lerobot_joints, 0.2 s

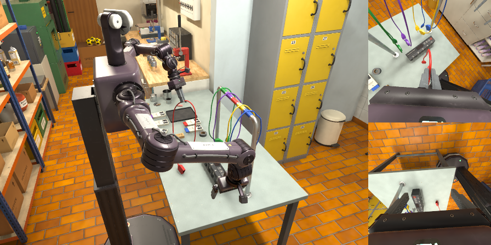R joints 90 86 -108 94 -69 20 8, 386 -423 1068, 0 37 -93, -100 -1 0, 110. L joints 94 73 -83 139 -68 8 -64, 372 136 1226, 19 -43 -88, -71 -68 18, 5. Torso joints 931. Base. Camera 26 -1089 1873, 23 82 -53, 96 -29 -3
{"right_j1.pos": 90.3, "right_j2.pos": 85.8, "right_j3.pos": -108.4, "right_j4.pos": 94.1, "right_j5.pos": -68.9, "right_j6.pos": 20.5, "right_j7.pos": 7.7, "right_grip.pos": 100, "left_j1.pos": 94.2, "left_j2.pos": 73.1, "left_j3.pos": -83.1, "left_j4.pos": 139.2, "left_j5.pos": -67.9, "left_j6.pos": 8.1, "left_j7.pos": -63.7, "left_grip.pos": 4, "t1.pos": 930.9, "forward.pos": 0.0, "left.pos": 0.0, "turn_left.pos": 0.0}

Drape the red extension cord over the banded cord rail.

{"right_j1.pos": 90.3, "right_j2.pos": 85.9, "right_j3.pos": -108.3, "right_j4.pos": 94.1, "right_j5.pos": -69.1, "right_j6.pos": 20.4, "right_j7.pos": 7.7, "right_grip.pos": 100, "left_j1.pos": 100.0, "left_j2.pos": 72.5, "left_j3.pos": -78.1, "left_j4.pos": 138.5, "left_j5.pos": -67.3, "left_j6.pos": 13.8, "left_j7.pos": -53.0, "left_grip.pos": 0, "t1.pos": 930.2, "forward.pos": 0.1, "left.pos": 0.0, "turn_left.pos": 0.0}
